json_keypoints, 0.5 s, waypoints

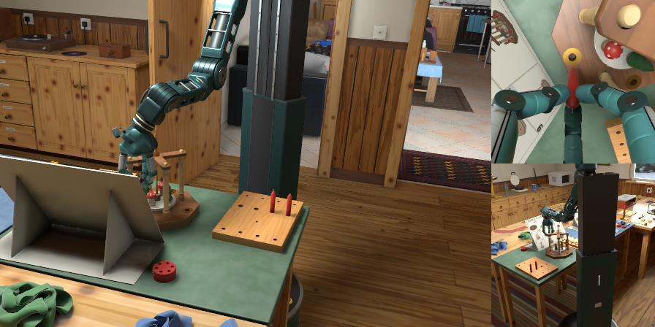R 537 165 930, -5 -3 -100, -94 33 4, 8, tips 0 -13 150, 10 6 150, -11 6 150. Base. Camera 1148 1248 1502, -62 -68 -38, -75 66 5
{"arm": {"points": [543.1, 167.7, 1049.5, 550.1, 159.8, 929.1, 523.2, 169.2, 930.3], "thumb": [0.0, -13.0, 150.5], "index": [10.4, 6.0, 150.2], "middle": [-10.8, 6.3, 150.1]}, "base": [0.0, 0.0, 0.000]}

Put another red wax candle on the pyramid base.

{"arm": {"points": [541.7, 158.2, 1016.4, 545.5, 151.8, 896.2, 526.6, 158.3, 896.9], "thumb": [0.0, -2.8, 145.4], "index": [-4.1, -2.4, 140.5], "middle": [3.6, -1.6, 140.5]}, "base": [0.3, 0.0, 0.000]}
